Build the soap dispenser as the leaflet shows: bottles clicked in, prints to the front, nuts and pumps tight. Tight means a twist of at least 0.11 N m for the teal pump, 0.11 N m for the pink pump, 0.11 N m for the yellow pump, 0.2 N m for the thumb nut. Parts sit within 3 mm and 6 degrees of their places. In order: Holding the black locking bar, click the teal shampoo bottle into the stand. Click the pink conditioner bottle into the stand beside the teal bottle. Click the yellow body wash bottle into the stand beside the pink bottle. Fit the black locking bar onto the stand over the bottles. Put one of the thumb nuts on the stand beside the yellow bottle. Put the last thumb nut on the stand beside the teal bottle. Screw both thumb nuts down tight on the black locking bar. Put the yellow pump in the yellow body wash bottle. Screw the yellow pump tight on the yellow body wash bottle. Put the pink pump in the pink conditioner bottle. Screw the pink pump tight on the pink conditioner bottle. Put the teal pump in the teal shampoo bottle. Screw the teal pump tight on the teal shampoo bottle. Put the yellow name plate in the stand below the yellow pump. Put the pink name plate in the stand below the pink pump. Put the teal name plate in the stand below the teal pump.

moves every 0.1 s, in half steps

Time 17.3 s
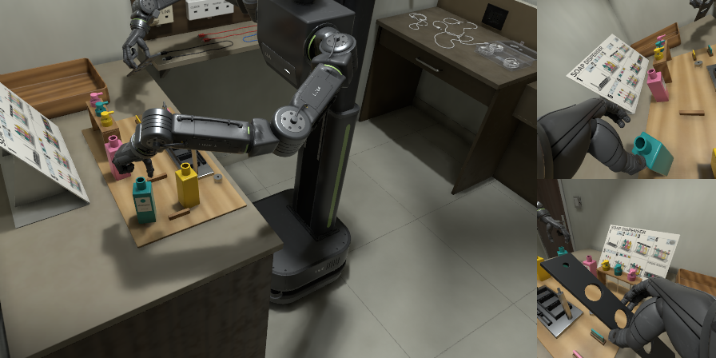C541 R399678589538582456425500434037t514513604i520562605m505562605r491536547l482535543e451634677 L425680456504599513596500471053t513494605i520428606m505428605r491467556l482468550e516649459

hold
hold
L503512501t500496500i500503500m500504500
Rt501524495 L504526503501502502500t500495500i500504500m500505500
L504538503i500504500m500505500
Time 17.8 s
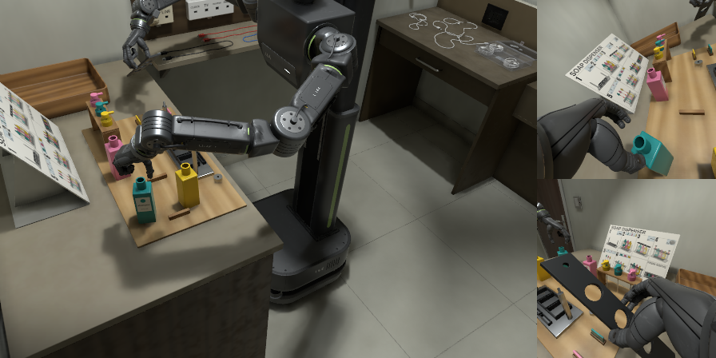C541 R399678589538582456425500434037t514513604i520562605m505562605r491536547l482535543e451634677 L425681456504599513596500471050t513492605i520429606m505429605r491467556l482468550e516650459

L504540503t500496500i500505500m500505500
L504536503t500496500i500505500m500505500
L506532504t500496500i500505500m500505500
R504498500 L504520503t500496500i500505500m500505500
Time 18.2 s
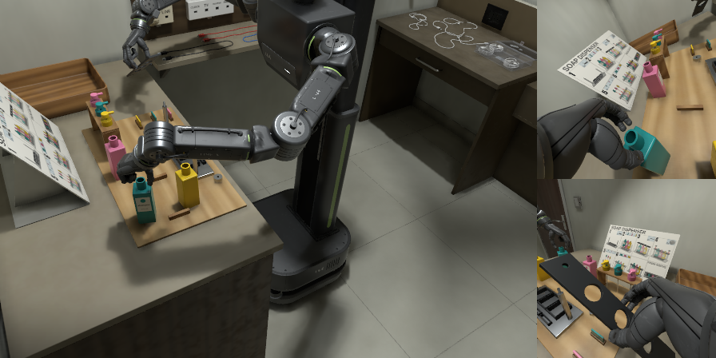C541 R399678589538582456425500434037t514512605i520562605m505562605r491536547l482535543e451634677 L425688457504599514595500470039t513487605i520435606m505436605r491467556l482468550e516653460

Lt500496500i500506500m500505500
Lt500496500i500506500m500505500
Lt500496500i500506500m500505500
Lt500495500i500506500m500505500
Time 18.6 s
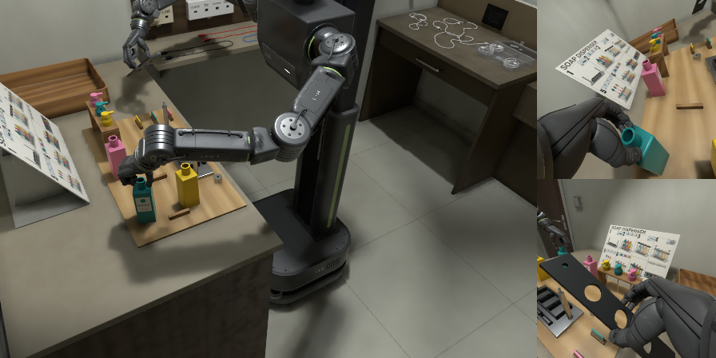C541 R399678589538582456425500434037t514512605i520562605m505562605r491536547l482535543e451634677 L425690457504599514595500470027t513482605i520442606m505442605r491467556l482468550e516654460

Lt500495500i500506500m500505500
Lt500495500i500506500m500505500
Lt500495500i500506500m500505500
Lt500496499i500503499m500502499
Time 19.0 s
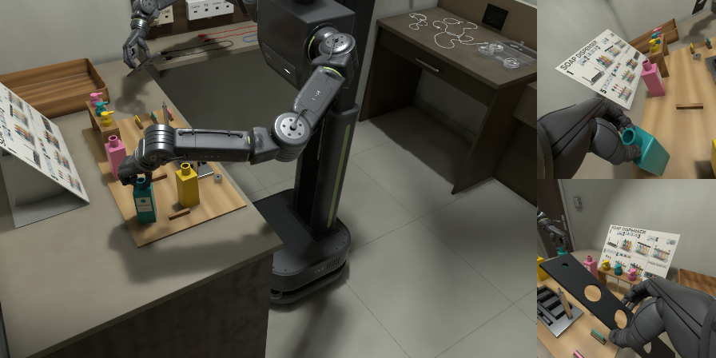C541 R399678589538582456425500434037t514512605i520562605m505562605r491536547l482535543e451634677 L425690457504599514595500470019t513479605i520447606m505447606r491467556l482468550e516654460

Lt501488497i499506498m500505498r500499498l500499499
Lt502480493i498509496m500508496r500500497l500500498
Lt502478492i498510496m500509495
Lt502478492i498512496m499511495r500500498l501500498
